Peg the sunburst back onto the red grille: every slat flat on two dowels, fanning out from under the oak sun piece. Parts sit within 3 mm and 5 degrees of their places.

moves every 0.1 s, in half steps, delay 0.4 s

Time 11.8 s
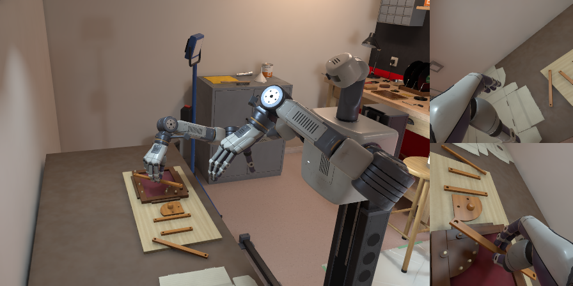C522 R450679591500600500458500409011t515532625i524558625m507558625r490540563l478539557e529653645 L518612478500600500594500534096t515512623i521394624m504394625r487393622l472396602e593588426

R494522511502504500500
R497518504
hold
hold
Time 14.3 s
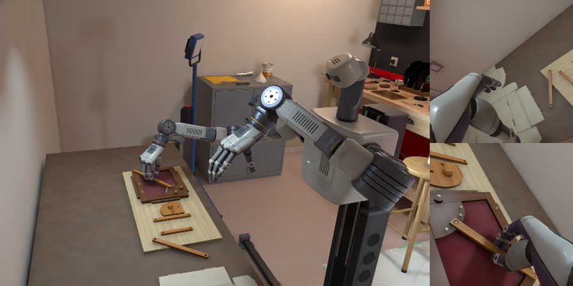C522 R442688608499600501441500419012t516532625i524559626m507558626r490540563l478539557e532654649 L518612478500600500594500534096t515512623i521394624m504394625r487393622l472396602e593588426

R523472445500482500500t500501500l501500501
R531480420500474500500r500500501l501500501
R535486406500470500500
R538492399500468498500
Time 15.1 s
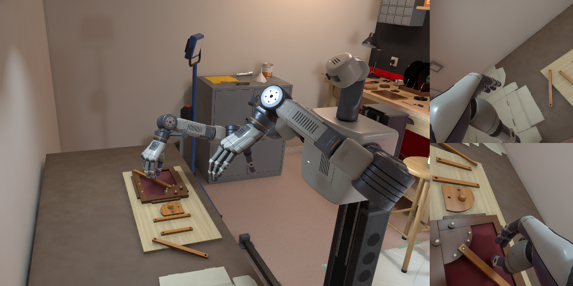C522 R448678593498600501456500410021t516529625i524564626m507565626r490540566l479539559e528653645 L518612478500600500594500534096t515512623i521394624m504394625r487393622l472396602e593588426

R540498399500468500500e478504446
R540500399498468498500
R538500399498468498500
R538502401500468500500
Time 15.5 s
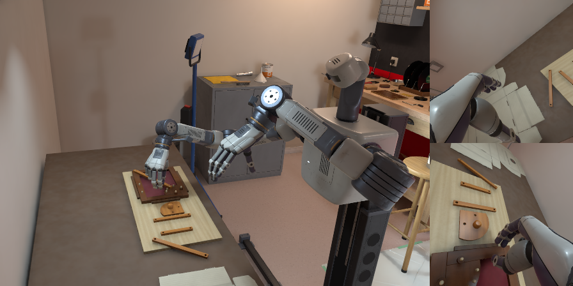C522 R457677570499600500480500402021t516529625i524564626m507565626r490540566l479539559e523655633 L518612478500600500594500534096t515512623i521394624m504394625r487393622l472396602e593588426

R540502399500468500500
R540502399500468500500
R538504403500470498500
R532506416498474500500
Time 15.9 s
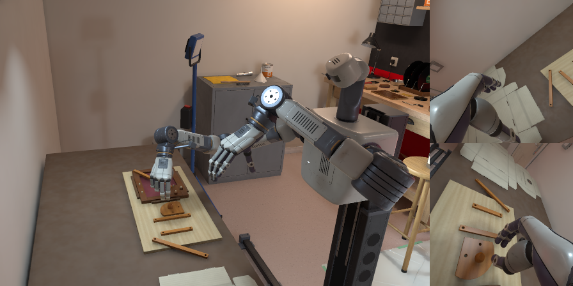C522 R465677549500600500503500400021t516529625i524564626m507565626r490540566l479539559e519656620 L518612478500600500594500534096t515512623i521394624m504394625r487393622l472396602e593588426

R527510433498478500500
R516514460500486500500
R509518481
R503514494
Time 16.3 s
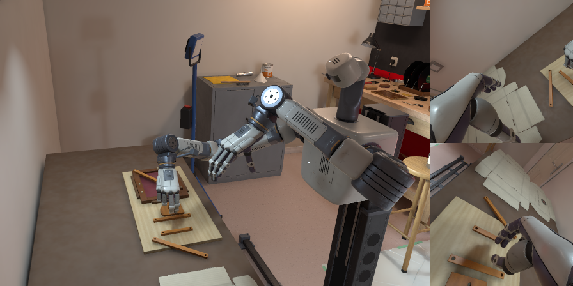C522 R473678529500600500525500403020t516529625i524564626m507565626r490540566l479539559e517655605 L518612478500600500594500534096t515512623i521394624m504394625r487393622l472396602e593588426

R500506500
hold
hold
R500512500
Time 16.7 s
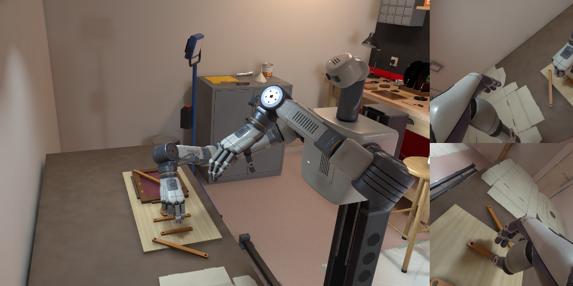C522 R476681521500600500533500406020t516529625i524564626m507565626r490540566l479539559e517656600 L518612478500600500594500534096t515512623i521394624m504394625r487393622l472396602e593588426

R500526500
R502538500
R500540500
R500536500
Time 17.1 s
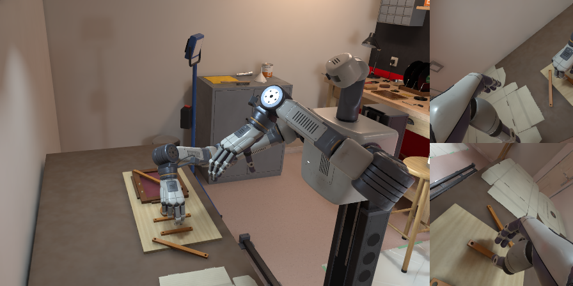C522 R476682521500600500533500405020t516529625i524564626m507565626r490540566l479539559e517656600 L518612478500600500594500534096t515512623i521394624m504394625r487393622l472396602e593588426

R500526500
R500516500
R500510500
hold
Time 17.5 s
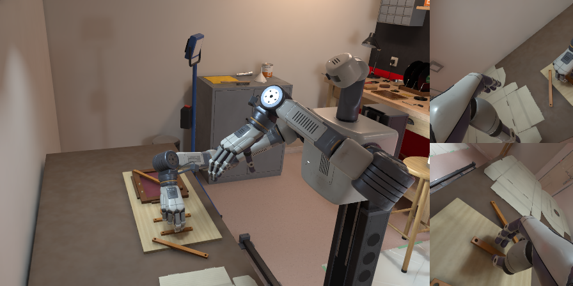C522 R476689522500600500533500405020t516529625i524564626m507565626r490540566l479539559e518658601 L518612478500600500594500534096t515512623i521394624m504394625r487393622l472396602e593588426

hold
Rt499506500i500494500m499494500
hold
R500504500i500494500m500494500
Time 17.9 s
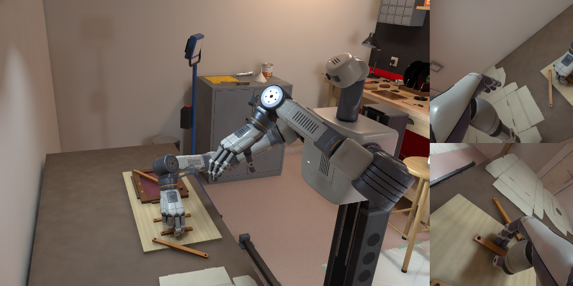C522 R476691522500600500533500405020t515529625i524564626m507565626r490540566l479539559e519660601 L518612479500600500594500534096t515512623i521394624m504394625r487393622l472396602e593588426

Rt500508499i500494500m500494500
Rt500509499i500494500m500494500
Rt500506498i500498499m500498499
Rt500507498r500500499l500500499
Rr500500498l500500498
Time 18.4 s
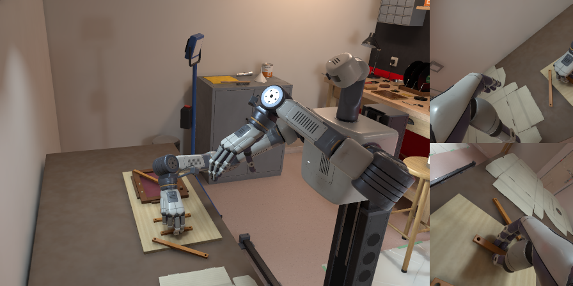C522 R476691522500600500533500405013t515531625i524559626m506559626r490540566l479539559e519660601 L518612479500600500594500534096t515512623i521394624m504394625r487393622l472396602e593588426

R500500500r500500497
R500492498
R500478500
R500462502
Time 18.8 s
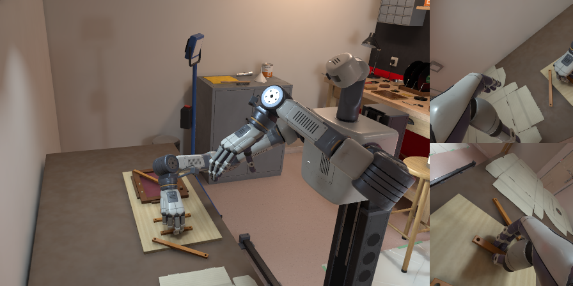C522 R476691522500600500533500405011t515531625i524557626m507558626r490540565l479539559e519660601 L518612479500600500594500534096t515512623i521394624m504394625r487393622l472396602e593588426

R493454517
R482454540498502500500
R467464568498506500500
R455476590500508500500
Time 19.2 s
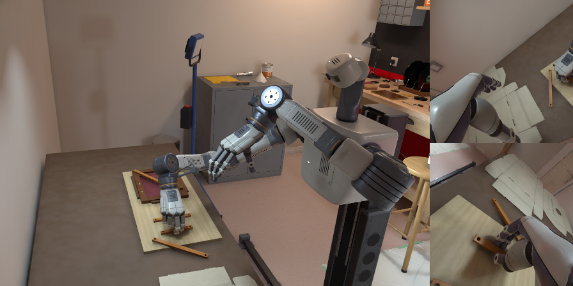C522 R476690521500600500533500405011t515532625i524558626m507558626r490540563l478539557e519659601 L518612478500600500594500534096t515512623i521394624m504394625r487393622l472396602e593588426

R449484603500510500500
R448490609500510500500e498480562
R451496608500510500500
R449498607502510500500
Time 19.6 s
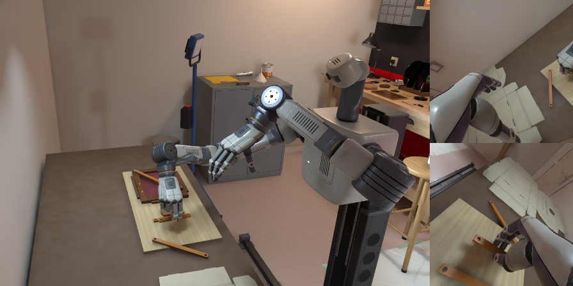C522 R472680531500600499530499405011t515532625i524558626m507558626r490540563l478539557e517655608 L518612478500600500594500534096t515512623i521394624m504394625r487393622l472396602e593588426

R449500605502510500500t501505499i499497499m500497499r500501499l501500499
R449502607500510500500
R454506600500508500500
R460506587500508500500
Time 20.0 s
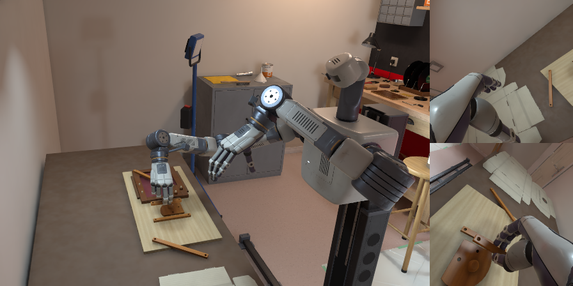C522 R461679553500600499524499403011t515532625i524558626m507558626r490540563l478539557e517652620 L518612478500600500594500534096t515512623i521394624m504394625r487393622l472396602e593588426

R470512564502506500500
R479520541
R489524520
R495522507
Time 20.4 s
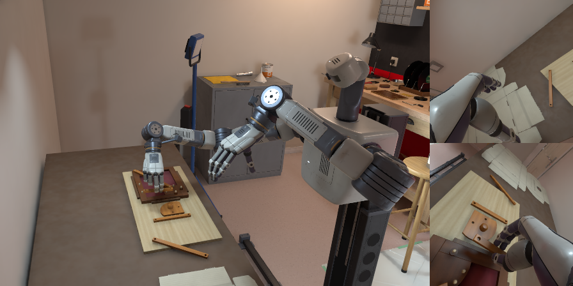C522 R452679574500600499517499402011t515532625i524558626m507558626r490541562l479539556e517648626 L518612479500600500594500534096t515512623i521394624m504394625r487393622l472396602e593588426

R500516502
hold
hold
R500498500500502500500
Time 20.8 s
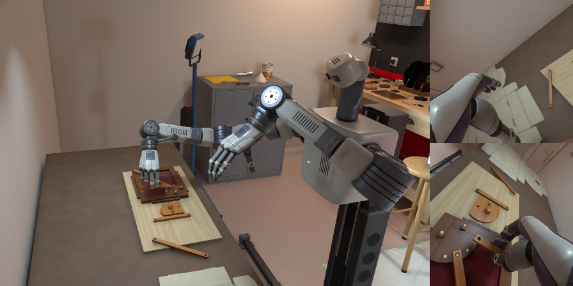C522 R448683582500600500515500401011t515532625i524558626m507558626r490541562l479539556e517647626 L518612478500600500594500534096t515512623i521394624m504394625r487393622l472396602e593588426

hold
hold
R500504500
R500506500
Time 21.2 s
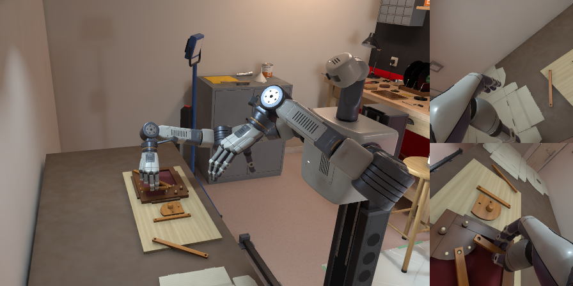C522 R448684582500600500515500401011t515532625i524558626m507558626r490541562l479539556e517648626 L518612478500600500594500534096t515512623i521394624m504394625r487393622l472396602e593588426

R502508498
R500506498
R500508500
R500508500
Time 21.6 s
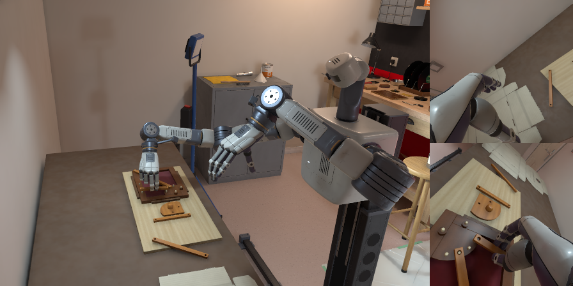C522 R448685582500600500514500401011t515532625i524558626m507558626r490541562l479539556e517648626 L518612478500600500594500534096t515512623i521394624m504394625r487393622l472396602e593588426

R500510500
R500508500
R500506500
hold
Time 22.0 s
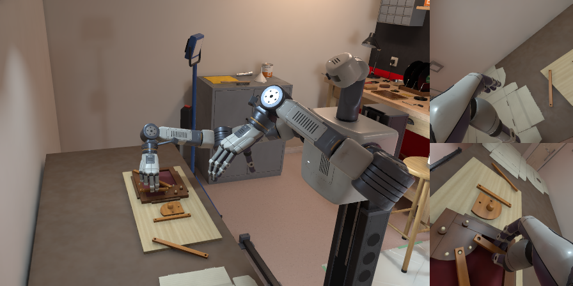C522 R448686582500600500514500401011t515532625i524558626m507558626r490541562l479539556e517648626 L518612478500600500594500534096t515512623i521394624m504394625r487393622l472396602e593588426

hold
hold
R500502500t500503499i500499499m500499499
Rt501500500i500499500m500499500
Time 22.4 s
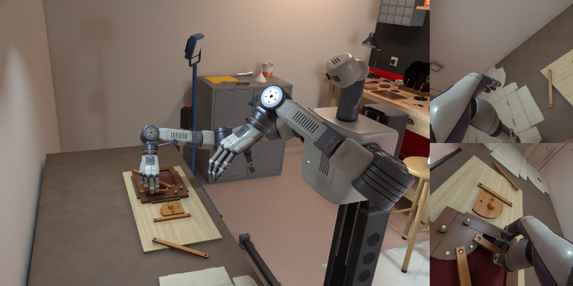C522 R448688582500600500514500401011t515532625i524558626m507558626r490541562l479539556e518649626 L518612478500600500594500534096t515512623i521394624m504394625r487393622l472396602e593588426

R500494500t500498500i500502500m500502500
R502480500t500496500i500504500m500505500
R503466496t500495500i500507500m500507500r500500501l500500501
R504460488500502502500t500498499i500505500m500505500r500500502l500500502
R514462464500506502500
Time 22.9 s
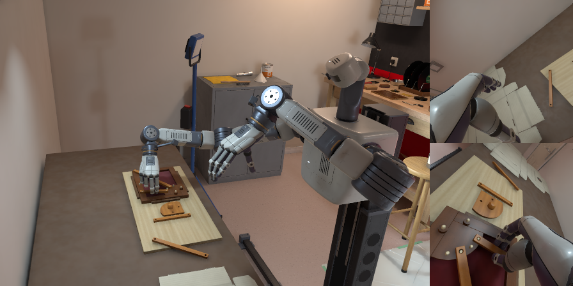C522 R448688582500600500514500401013t516531625i524558626m507558626r490541562l479539556e518649626 L518612478500600500594500534096t515512623i521394624m504394625r487393622l472396602e593588426

R526472439500510502500t500502499r500500502l500500502
R536482415500514502500r500500502e508520501
R542488399500516502500
R545492392500516502500
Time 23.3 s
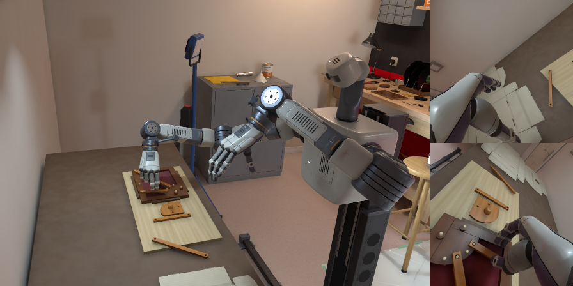C522 R449680579499600500513500401022t516528625i524564625m507565626r490541564l479539558e518648627 L518612479500600500594500534096t515512623i521394624m504394625r487393622l472396602e593588426

R548496390499516504500
R545498392499516504500
R545500392500516502500
R546500390500518502500
